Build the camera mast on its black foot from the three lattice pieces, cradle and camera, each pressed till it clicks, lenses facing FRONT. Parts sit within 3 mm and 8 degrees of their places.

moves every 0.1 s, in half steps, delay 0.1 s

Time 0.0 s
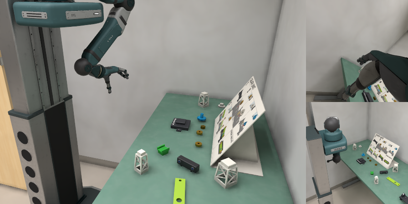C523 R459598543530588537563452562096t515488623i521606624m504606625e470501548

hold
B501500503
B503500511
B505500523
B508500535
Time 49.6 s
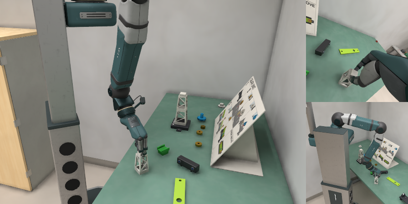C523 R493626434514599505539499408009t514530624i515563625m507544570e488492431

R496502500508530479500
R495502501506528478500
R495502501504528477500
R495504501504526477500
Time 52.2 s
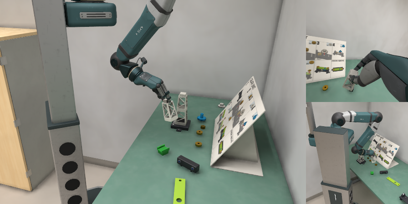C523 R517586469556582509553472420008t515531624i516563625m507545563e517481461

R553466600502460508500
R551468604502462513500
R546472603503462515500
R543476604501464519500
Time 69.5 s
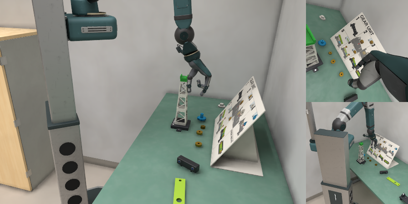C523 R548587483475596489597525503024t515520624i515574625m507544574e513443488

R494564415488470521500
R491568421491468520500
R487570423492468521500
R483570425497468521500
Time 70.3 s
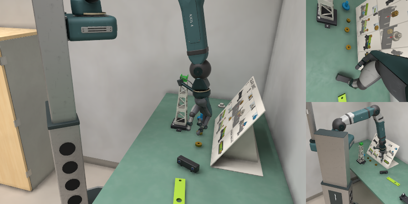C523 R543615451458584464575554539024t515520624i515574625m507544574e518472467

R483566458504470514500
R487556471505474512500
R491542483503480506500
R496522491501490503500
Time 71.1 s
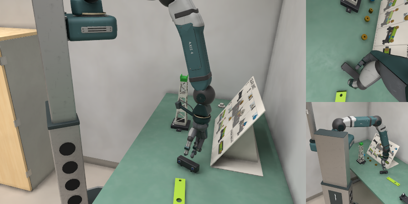C523 R539632440458580456555560558024t515520624i515574625m507544574e517491460

R500518500
R501536498
R500540500
R500532500
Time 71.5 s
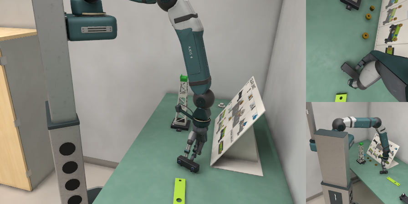C523 R539637440458580457555560558024t515520624i515574625m507544574e517495460

R498522499
R498514496
R499506497
R498504499
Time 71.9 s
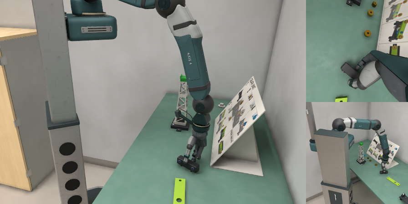C523 R539641440458580457555560558023t515520624i515573625m507544574e516500460

Rt500505500i501495500
Rt500511500i501489500
hold
Rt500501500i500500499
Rt500501499i500500499m500500497
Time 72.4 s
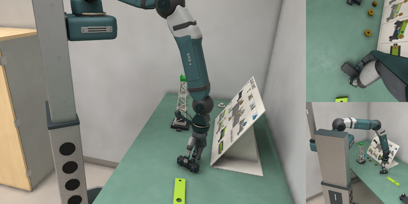C523 R539641440458580456555560558017t515524625i515568626m507544574e516501460

hold
Rt500506499i500496500m500500497
Rm500500497
Rm500500497
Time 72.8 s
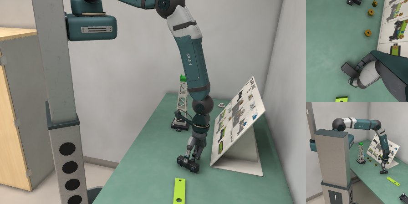C523 R539641440458580456555560558018t515524624i515569625m507544572e516501460

R500500500500504500500
R501500498500518500500t501505499
R502500497500532500500
R504500498500538500500
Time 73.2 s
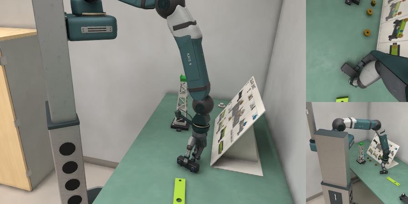C523 R539641440455580460560560553017t515524624i515568626m507544569e515501460

R505500496500540500500
R503500495500542500500
R501500494500542500500
R500500496500540500500
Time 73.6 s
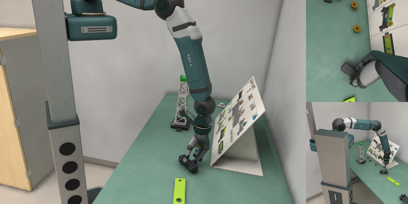C523 R539641439446580473571560536017t515524624i515568626m507544569e515502459

R503500495500540500500
R503500495500542500500
R501500494500542500500
R499500495500540500500
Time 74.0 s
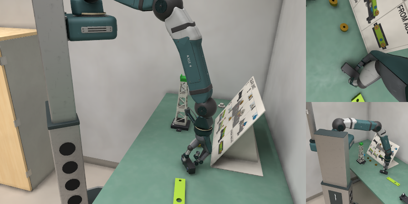C523 R539641439441580490579560514017t515525624i515568626m507544569e514503457

R499500495500540500500
R500502496500540500500
R500502496500540500500
R499500495500540500500
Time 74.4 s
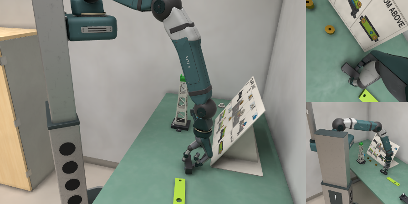C523 R539641439440580510579560488017t515524624i515568626m507544569e512503455

R499500495500540500500
R498500496500542500500
R498500496500542500500
R498500496500540500500
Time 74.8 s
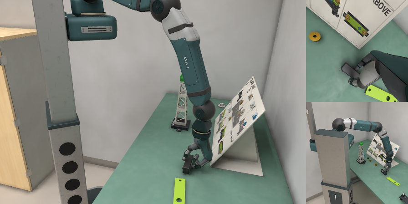C523 R539641438445580525573561468017t515524624i515568626m507544569e511503454

R496500495500540500500
R496500495500540500500
R498500496500540500500
R498500496498540499500
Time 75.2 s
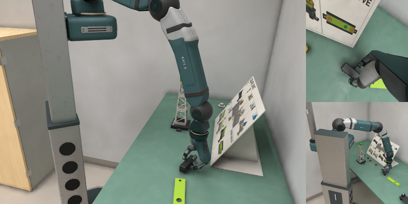C523 R539641438454580539560561448017t515524624i515568626m507544569e510502452

R496500495498542499500
R495500497500542500500
R497500498500538500500t500503499
R498498499500524500500t500501500i500499500
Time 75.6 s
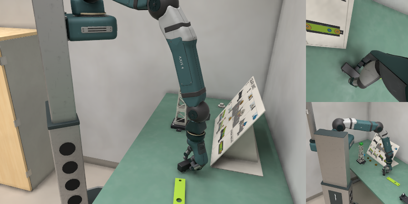C523 R538641438468580551543560432017t515524624i515568626m507544569e510501451

R498496499t500499500i500501500
Rt500497500i500503500
Rt500495500i500505500
Rt500496500i500505500m500500502
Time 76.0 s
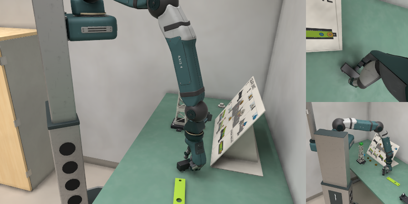C523 R538640438474580554535560428018t515523624i515569626m507544569e509500450

Rt500498500m500500504
R500500500498500499500m500500504
R498498503493504489500m500500503
R495498504486508480500
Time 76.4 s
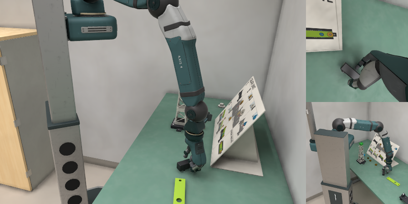C523 R538640438474580554536560428024t515520624i515574626m507544572e509500450

R493496505481508473500m500500501
R491498504481508473500
R494498503482508471500
R493500505482508471500
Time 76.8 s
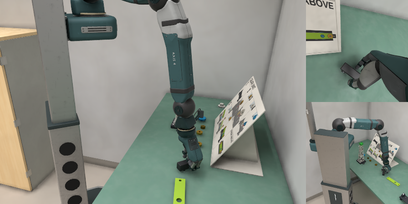C523 R538640438491589545540544420024t515520624i515574626m507544573e510495450

R493498505480506470500
R493498505480504470500
R493500505482504471500
R494502506482504471500
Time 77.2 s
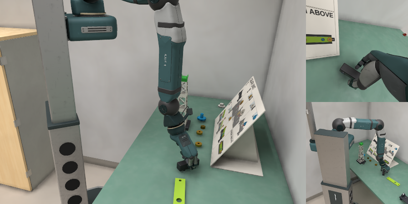C523 R537640438511594532544524413024t515520624i515574626m507544574e509496450

R494502506480502470500
R494502506481500473500
R495500504487500483500
hold
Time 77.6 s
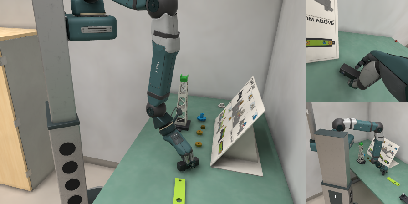C523 R537640439532593518545502411024t515520624i515574626m507544574e509504450

hold
Rt500505500i500493500
Rt500512500i500487500
hold
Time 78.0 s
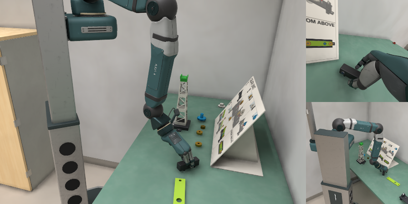C523 R537640439533593517545500411023t515521624i515573626m507544574e509504450

Rt500503500i500495499
Rt501508498i502490497m500500498
Rt502516495i503483494m500500497
Rt502520494i503482494
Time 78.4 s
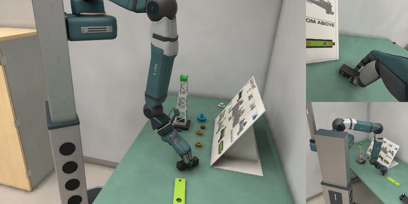C523 R537640439533593517545500411011t515527624i515564625m507544573e509504450

Rt502520494i503481494m500500497
Ri503481493m500500497
Rm500500497
Rm500500497
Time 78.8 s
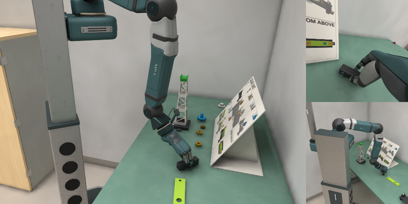C523 R537640439533593517545500411010t515529624i516563625m507544569e509504450

hold
Rm500500497
R500496500
R503476506499498497500m500500497
R507452516497496494500
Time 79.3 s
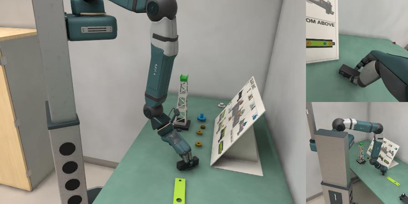C523 R537640439533593517545500411010t515529624i516563625m507544565e509504450

R511430529491492488500
R514416543488488481500m500501499
R517410554487486479500
R518410564487484479500
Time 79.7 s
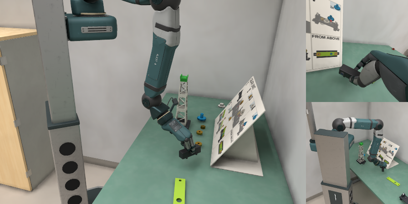C523 R539624445541590512550489414010t515529624i516563625m507544563e513492454

R521410570489482480500
R521412575491480481500
R521414579492480482500
R517418582495478485500
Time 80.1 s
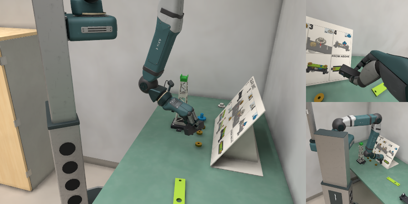C523 R543605459551585511558475422010t515529624i516563625m507545563e519482464

R516420584497478489500
R514420587497476494500
R512424590499476497500
R509426591501476503500
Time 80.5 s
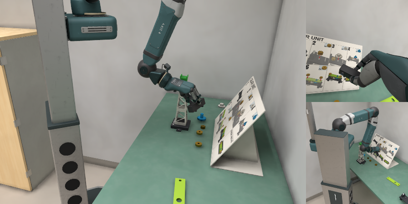C523 R546589475554582517568469433010t515529624i516563625m507545563e522469477

R505428594502476508500
R502430596505474512500t503520494i502482494
R497436600504474516500
R493440603502472520500
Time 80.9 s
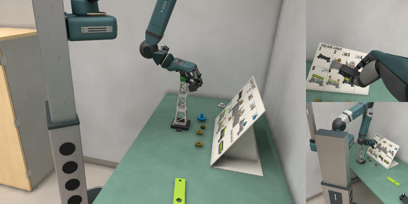C523 R547576492547585526578474444010t515529624i516563625m507545563e519454488

R489448602500472523500
R484460599499472525500
R480480590499474525500
R481502577499478522500
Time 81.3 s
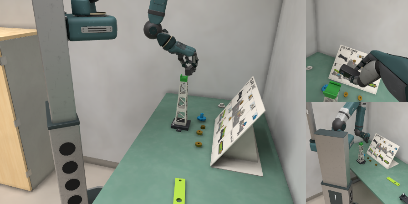C523 R544566512527590533591487460010t516529624i515563625m507545563e509435503

R489522551499486518500
R497530529500492512500
R500522512
R498508503501498503500
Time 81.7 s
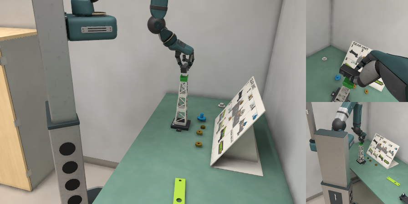C523 R541569523512593535595498470010t516529624i515563625m507545563e507433510

hold
hold
R498508499498498499500
R498516496496496500500
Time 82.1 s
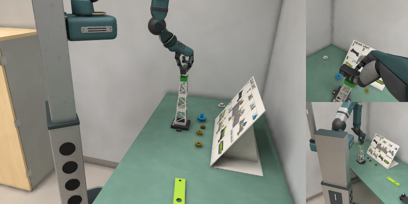C523 R541570523511593535596500471010t516529624i515563625m507545563e507434511

R498516496
R498512499
R498510499
R500512500
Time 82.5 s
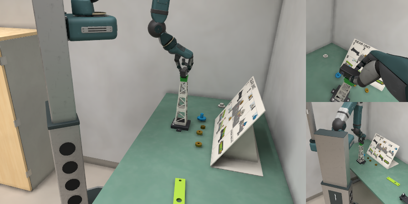C523 R540573523510594533596499472010t516529624i515563625m507545563e509437511

R500512500
R500510500
R500508500
R498510499
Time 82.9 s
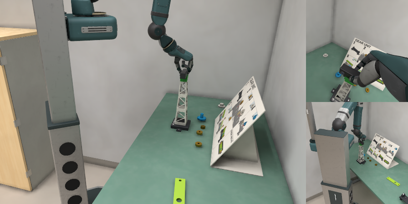C523 R540575523511594533596499472010t516529624i515563625m507545563e511439511

hold
R499506502500500500500
R499506502
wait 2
R500500500
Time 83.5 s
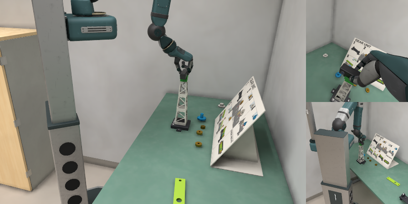C523 R540575523511594533596498472010t516530624i515564626m507545563e512440511

R500496500
R500496500
hold
hold
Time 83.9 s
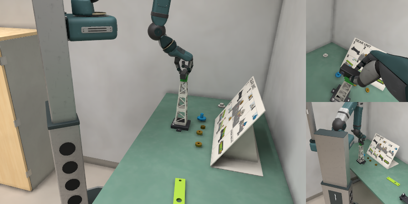C523 R540575523511594533596499472010t515530624i515564626m507545563e511439511

R499500502t501510497i502490497
R499502502t500500499i500499500
Rt500498500i500502500
Rt500496500i500504500
Rt500490500i500510499m500500502
Ri500510499m500499507
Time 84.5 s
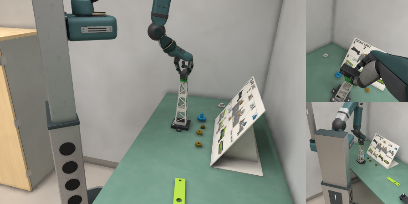C523 R540575523511594533596499472015t515527624i515568626m507545563e511440511

Rt500495501i500505500m499499508
Rt500499500m499499507
R503492499t500491500i500508500m500500505
R504474500t500487500i500512500
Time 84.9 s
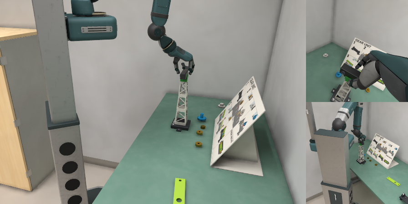C523 R540575523511594533596499472025t515520624i515575626m506543571e512440511

R512456503498498503500m500500502
R524442507495496509500
R528430507493494512500
R519418504491492516500
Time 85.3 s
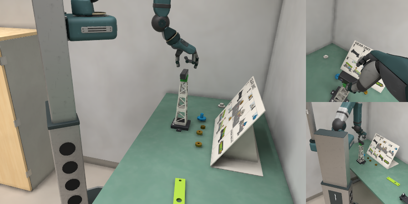C523 R544564524505595531597503475043t515507624i515587626m506543574e501427510

R498422499493492517500
R467442492494494515500
R446470489495494513500
R446494489495496513500
